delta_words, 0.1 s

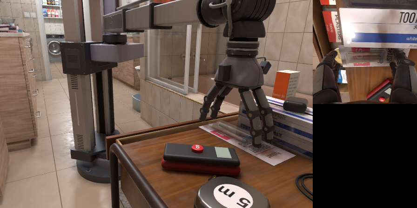R 169 186 443, 0 100 0, 51 0 -86, 126, tips 18 -74 147, 18 74 147, -18 74 147, -18 -74 147. Camera 844, 0 30 95, 100 -1 0

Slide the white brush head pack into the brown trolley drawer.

R down 5i500500500
